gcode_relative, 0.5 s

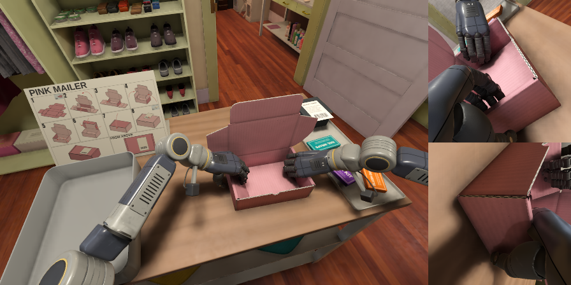R 495 -137 22, 61 -8 -79, -1 99 -11, 5, tips 16 49 123, 20 70 124, 4 69 124, -13 68 121, -28 69 109. L 468 98 50, 3 -16 -99, 2 99 -16, 41, tips 15 -19 124, 21 -76 125, 4 -76 126, -13 -75 122, -28 -77 109. Base. Camera 154 183 584, 68 -8 -73, -18 -98 -5

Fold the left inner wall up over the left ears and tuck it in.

T1 G91 G1 X0.0 Y0.0 Z0.0 A0.0 B0.0 C0.0 S0.0
T2 G91 G1 X20.5 Y2.0 Z-26.0 A3.8 B-9.5 C-0.1 S40.0
T2 M100 (index) 0.1 1.0 0.0
T2 M100 (middle) 0.0 1.3 -1.1
